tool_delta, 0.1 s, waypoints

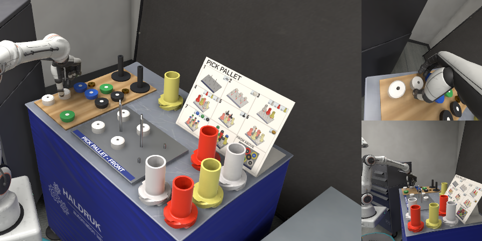R -444 996 1571, 0 100 0, -4 0 100, 59, tips 22 26 177, 33 107 178, 8 107 178, -14 57 94, -30 55 84. Base. Camera 1053, 4 59 81, 100 -6 0

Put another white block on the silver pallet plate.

R500500519500500500489t500505500i500493500m500494500r500500500l500500499 B501500500
